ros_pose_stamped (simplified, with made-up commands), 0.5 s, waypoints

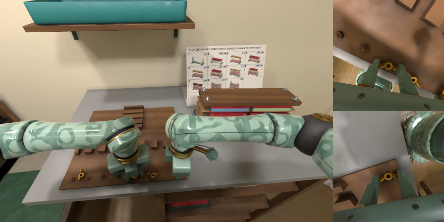R 390 -41 28, 0 1 -100, -100 2 0, 37. L 372 108 28, -1 1 -100, 35 -93 -2, 37. Base. Head 0 42. Camera 161 0 502, 74 0 -67, 0 -100 0
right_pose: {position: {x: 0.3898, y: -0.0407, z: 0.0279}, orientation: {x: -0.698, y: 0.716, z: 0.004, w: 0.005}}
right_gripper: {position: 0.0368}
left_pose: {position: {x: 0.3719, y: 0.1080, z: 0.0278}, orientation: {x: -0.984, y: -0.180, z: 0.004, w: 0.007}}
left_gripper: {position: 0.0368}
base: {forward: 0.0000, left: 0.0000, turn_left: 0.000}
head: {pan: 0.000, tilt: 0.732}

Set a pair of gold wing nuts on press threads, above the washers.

right_pose: {position: {x: 0.4010, y: -0.0516, z: 0.0663}, orientation: {x: -0.695, y: 0.719, z: 0.004, w: 0.000}}
right_gripper: {position: 0.0000}
left_pose: {position: {x: 0.3748, y: 0.1054, z: 0.0554}, orientation: {x: -0.983, y: -0.182, z: 0.004, w: 0.003}}
left_gripper: {position: 0.0000}
base: {forward: -0.0002, left: 0.0005, turn_left: 0.000}
